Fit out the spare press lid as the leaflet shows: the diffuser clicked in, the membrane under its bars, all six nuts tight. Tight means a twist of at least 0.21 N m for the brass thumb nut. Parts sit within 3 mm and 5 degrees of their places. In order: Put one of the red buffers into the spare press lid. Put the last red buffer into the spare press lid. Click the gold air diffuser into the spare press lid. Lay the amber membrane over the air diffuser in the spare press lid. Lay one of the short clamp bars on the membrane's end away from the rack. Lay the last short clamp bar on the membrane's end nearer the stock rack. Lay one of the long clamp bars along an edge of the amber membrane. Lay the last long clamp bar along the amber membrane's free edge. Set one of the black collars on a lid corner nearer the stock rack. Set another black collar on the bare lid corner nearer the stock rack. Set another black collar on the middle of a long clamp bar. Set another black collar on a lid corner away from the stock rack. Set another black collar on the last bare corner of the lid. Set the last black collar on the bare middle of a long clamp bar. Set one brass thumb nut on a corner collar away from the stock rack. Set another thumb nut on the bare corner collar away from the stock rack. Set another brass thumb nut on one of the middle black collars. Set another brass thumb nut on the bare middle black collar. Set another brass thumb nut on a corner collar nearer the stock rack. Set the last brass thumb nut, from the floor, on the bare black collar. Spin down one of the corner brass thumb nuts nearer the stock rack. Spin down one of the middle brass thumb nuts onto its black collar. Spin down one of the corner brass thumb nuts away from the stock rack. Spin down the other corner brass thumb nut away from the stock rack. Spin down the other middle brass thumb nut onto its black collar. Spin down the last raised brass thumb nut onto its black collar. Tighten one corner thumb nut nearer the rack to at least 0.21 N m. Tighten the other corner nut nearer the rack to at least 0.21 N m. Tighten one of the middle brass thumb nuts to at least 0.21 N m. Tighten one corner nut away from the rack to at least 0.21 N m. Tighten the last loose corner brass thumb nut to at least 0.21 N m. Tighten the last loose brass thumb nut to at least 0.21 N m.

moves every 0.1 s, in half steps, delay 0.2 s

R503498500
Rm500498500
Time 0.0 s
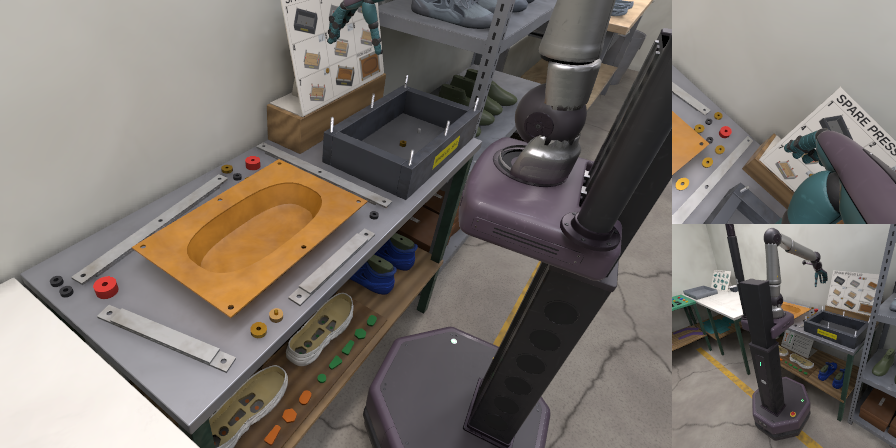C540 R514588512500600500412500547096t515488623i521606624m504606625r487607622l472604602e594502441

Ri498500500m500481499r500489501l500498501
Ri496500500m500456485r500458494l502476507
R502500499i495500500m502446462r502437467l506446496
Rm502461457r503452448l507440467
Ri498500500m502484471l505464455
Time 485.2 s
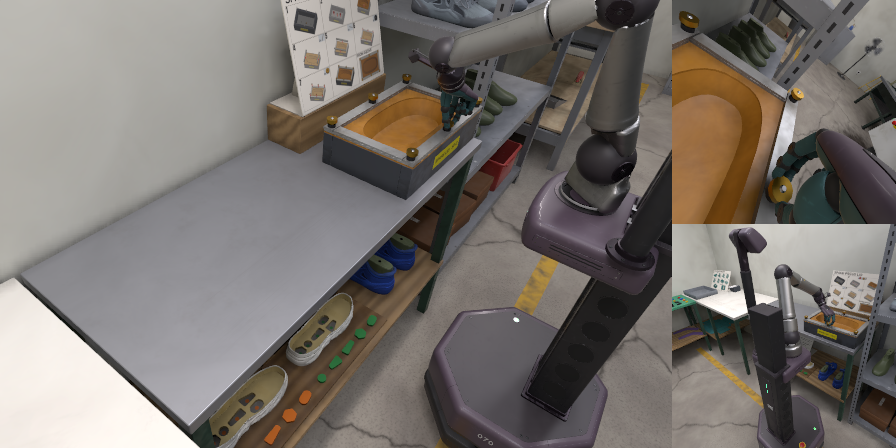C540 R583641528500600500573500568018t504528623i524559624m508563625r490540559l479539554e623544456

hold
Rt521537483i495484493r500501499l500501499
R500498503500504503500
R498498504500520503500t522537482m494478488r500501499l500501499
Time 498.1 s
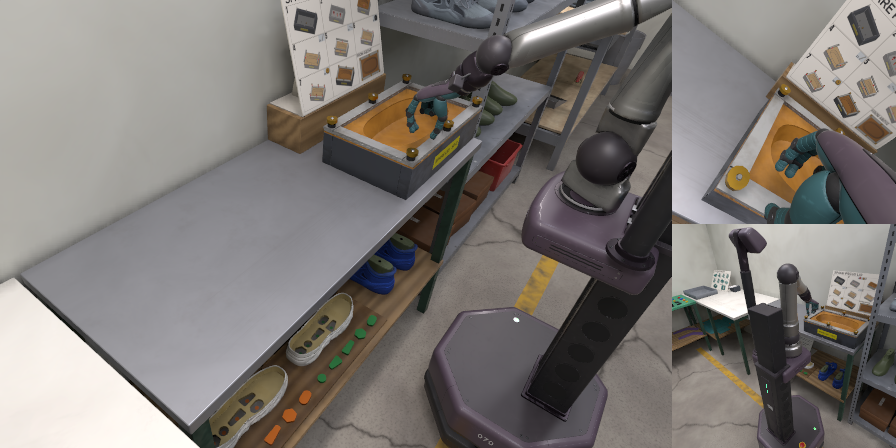C540 R559632495500600500419500559037t515521624i523573626m506573625r490540566l478540559e660538467

R483510477500456500500
R485510476500456500500
R485510476500456500500
R486510480500460500500
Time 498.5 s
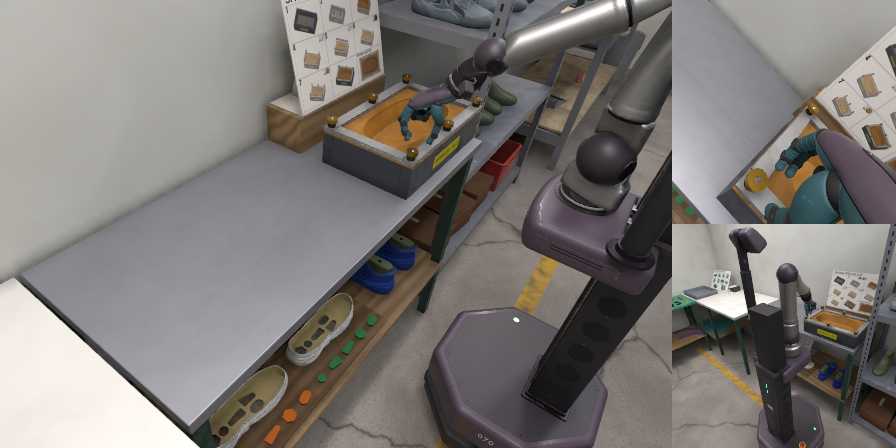C540 R556634491500600500406500535037t515521624i523573626m506573625r490540566l478540559e658538466

R490508485501468502500
R495504491500480503500
hold
R502500499
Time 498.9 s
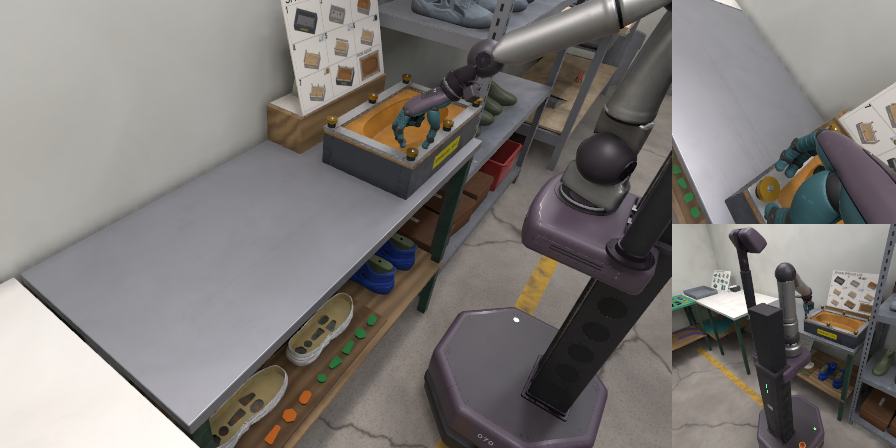C540 R553636488500600500401500513037t515521624i523573626m506573625r490540566l478540559e653538463

hold
hold
R502502499
R503508497
R503516497
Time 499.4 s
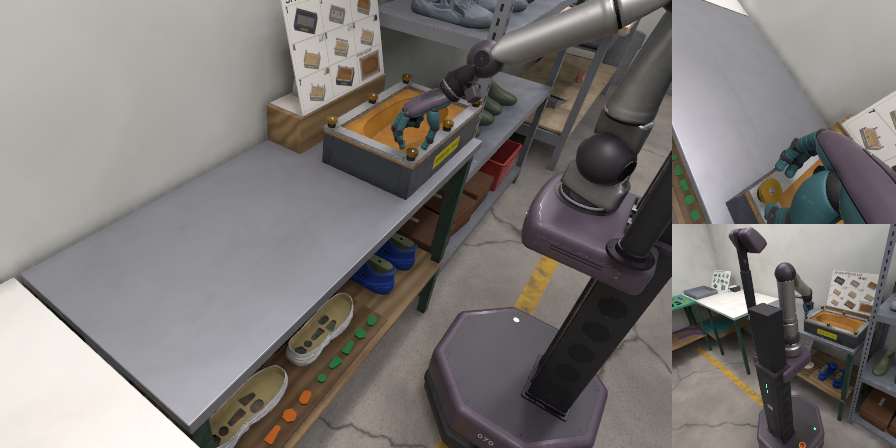C540 R553636487500600500401500511037t515521624i523573626m506573625r490540566l478540559e652538463

R503522500
R501522502
R501516502
R503508500
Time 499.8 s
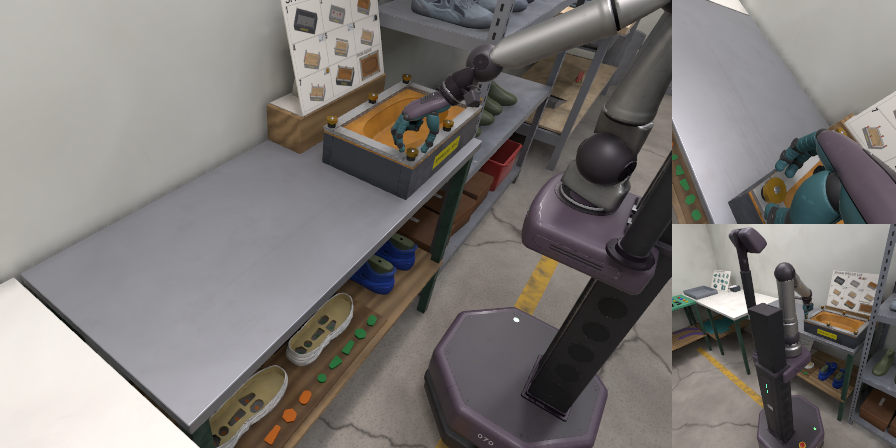C540 R553638487500600500401500511037t515521624i523573626m506573625r490540566l478540559e650538462

R503504500
Re501500507
hold
Rt500502500i500497500m500498500
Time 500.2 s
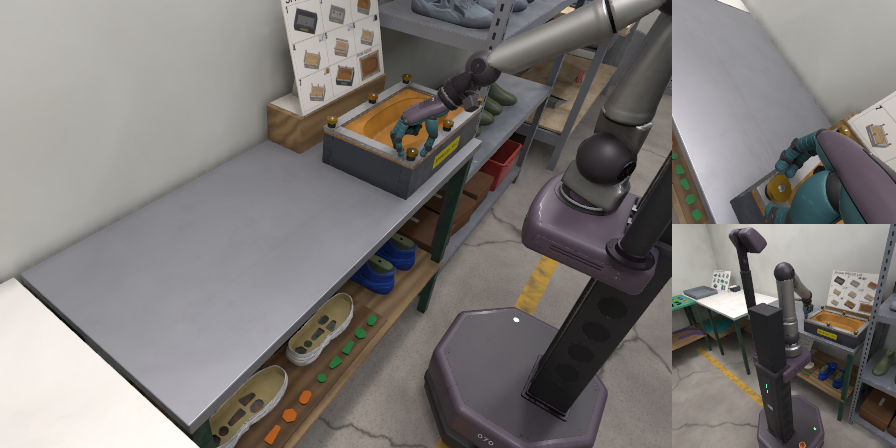C540 R553641487500600500401500511037t515521624i523573626m506573625r490540566l478540559e649538461

R503498500500502500500t500505500i500494500m500495500
R502498499500504500500e504500507
R503498500500506500500t500504500i500494500m500495500
R501498502500508500500t500504500i500494500m500495500
